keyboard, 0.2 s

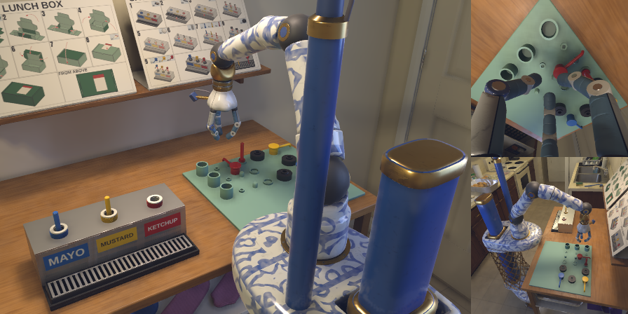R -33 628 1316, -1 100 -1, 66 2 75, 25, tips 0 -21 146, 18 11 147, -18 10 147. Base. Camera 790, 1 47 88, 100 -2 0

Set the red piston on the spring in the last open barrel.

> d27 f5 w38 q1
